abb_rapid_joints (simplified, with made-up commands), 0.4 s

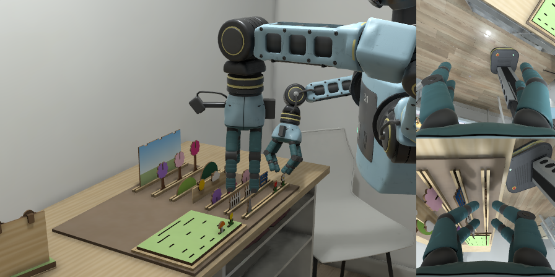R joints 101 123 -116 126 -85 69 26, 285 -401 81, 16 34 -93, -90 43 0, 20, tips 18 -18 131, 19 18 131, -19 18 131, -19 -19 131. L joints 0 124 20 118 -51 89 -56, 363 305 335, 0 0 -100, 0 -100 0, 112, tips 19 66 131, 19 -66 131, -19 -66 131, -19 66 131. Torso joints 743. Base. Camera 324 1222 676, 10 -95 -30, -99 -11 -1
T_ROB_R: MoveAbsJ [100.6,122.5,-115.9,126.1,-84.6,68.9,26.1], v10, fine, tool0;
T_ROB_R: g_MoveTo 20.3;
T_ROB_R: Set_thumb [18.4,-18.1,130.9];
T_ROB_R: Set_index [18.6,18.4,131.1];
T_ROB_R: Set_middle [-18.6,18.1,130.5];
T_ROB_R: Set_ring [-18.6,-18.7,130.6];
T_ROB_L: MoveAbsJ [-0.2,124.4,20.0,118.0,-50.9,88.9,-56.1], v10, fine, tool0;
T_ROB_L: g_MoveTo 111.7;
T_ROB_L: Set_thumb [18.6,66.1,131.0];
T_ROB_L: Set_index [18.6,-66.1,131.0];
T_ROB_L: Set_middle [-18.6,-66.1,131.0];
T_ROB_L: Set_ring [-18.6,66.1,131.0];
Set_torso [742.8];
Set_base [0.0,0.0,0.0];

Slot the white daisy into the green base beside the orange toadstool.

T_ROB_R: MoveAbsJ [99.6,121.1,-119.3,125.0,-85.9,64.8,25.6], v50, fine, tool0;
T_ROB_R: g_MoveTo 5.7;
T_ROB_R: Set_thumb [18.4,-11.2,130.9];
T_ROB_R: Set_index [18.6,9.9,131.1];
T_ROB_R: Set_middle [-18.6,12.3,130.6];
T_ROB_R: Set_ring [-18.6,-12.9,130.6];
